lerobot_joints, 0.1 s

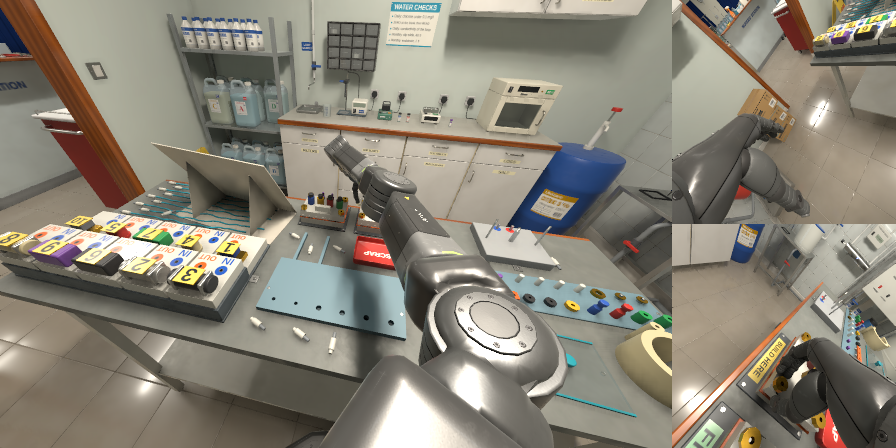R joints 82 47 -68 25 40 -104 111, 454 -674 75, 0 -1 -100, -75 -66 1, 31, tips 14 23 124, 24 69 125, 7 70 125, -10 40 62, -22 39 57. L joints 68 110 -21 101 109 -95 3, 261 523 386, -1 0 -100, -100 0 1, 96, tips 15 12 123, 21 -106 124, 4 -106 125, -13 -107 122, -28 -104 102. Torso joints 286. Base. Head -48 38. Camera 72 -63 537, 50 -59 -63, -74 -67 3
{"right_j1.pos": 82.0, "right_j2.pos": 47.5, "right_j3.pos": -68.1, "right_j4.pos": 24.6, "right_j5.pos": 39.6, "right_j6.pos": -104.0, "right_j7.pos": 110.6, "right_grip.pos": 33, "right_thumb_x.pos": 13.6, "right_thumb_y.pos": 23.1, "right_thumb_z.pos": 124.3, "right_index_x.pos": 23.7, "right_index_y.pos": 69.4, "right_index_z.pos": 125.5, "right_middle_x.pos": 6.6, "right_middle_y.pos": 69.6, "right_middle_z.pos": 125.4, "right_ring_x.pos": -9.9, "right_ring_y.pos": 39.9, "right_ring_z.pos": 62.4, "right_little_x.pos": -21.6, "right_little_y.pos": 39.3, "right_little_z.pos": 56.5, "left_j1.pos": 68.3, "left_j2.pos": 109.6, "left_j3.pos": -21.4, "left_j4.pos": 100.6, "left_j5.pos": 108.6, "left_j6.pos": -95.4, "left_j7.pos": 3.1, "left_grip.pos": 100, "left_thumb_x.pos": 15.1, "left_thumb_y.pos": 12.0, "left_thumb_z.pos": 123.1, "left_index_x.pos": 21.1, "left_index_y.pos": -105.7, "left_index_z.pos": 124.2, "left_middle_x.pos": 4.0, "left_middle_y.pos": -106.2, "left_middle_z.pos": 125.3, "left_ring_x.pos": -12.5, "left_ring_y.pos": -106.9, "left_ring_z.pos": 121.5, "left_little_x.pos": -28.1, "left_little_y.pos": -104.4, "left_little_z.pos": 102.2, "t1.pos": 285.8, "forward.pos": 0.0, "left.pos": 0.0, "turn_left.pos": 0.0, "pan.pos": -48.2, "tilt.pos": 37.6}

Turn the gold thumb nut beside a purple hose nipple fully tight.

{"right_j1.pos": 79.4, "right_j2.pos": 54.4, "right_j3.pos": -70.1, "right_j4.pos": 38.9, "right_j5.pos": 43.5, "right_j6.pos": -103.4, "right_j7.pos": 109.2, "right_grip.pos": 30, "right_thumb_x.pos": 14.8, "right_thumb_y.pos": 24.8, "right_thumb_z.pos": 124.3, "right_index_x.pos": 24.0, "right_index_y.pos": 68.2, "right_index_z.pos": 125.6, "right_middle_x.pos": 6.6, "right_middle_y.pos": 70.1, "right_middle_z.pos": 124.9, "right_ring_x.pos": -10.0, "right_ring_y.pos": 39.9, "right_ring_z.pos": 63.8, "right_little_x.pos": -20.8, "right_little_y.pos": 38.9, "right_little_z.pos": 58.8, "left_j1.pos": 68.6, "left_j2.pos": 109.7, "left_j3.pos": -21.9, "left_j4.pos": 100.7, "left_j5.pos": 108.5, "left_j6.pos": -95.2, "left_j7.pos": 3.1, "left_grip.pos": 100, "left_thumb_x.pos": 15.1, "left_thumb_y.pos": 12.0, "left_thumb_z.pos": 123.1, "left_index_x.pos": 21.1, "left_index_y.pos": -105.6, "left_index_z.pos": 124.2, "left_middle_x.pos": 4.0, "left_middle_y.pos": -106.2, "left_middle_z.pos": 125.3, "left_ring_x.pos": -12.5, "left_ring_y.pos": -106.9, "left_ring_z.pos": 121.5, "left_little_x.pos": -28.1, "left_little_y.pos": -104.4, "left_little_z.pos": 102.2, "t1.pos": 286.9, "forward.pos": 0.1, "left.pos": -0.2, "turn_left.pos": 0.0, "pan.pos": -48.1, "tilt.pos": 37.5}
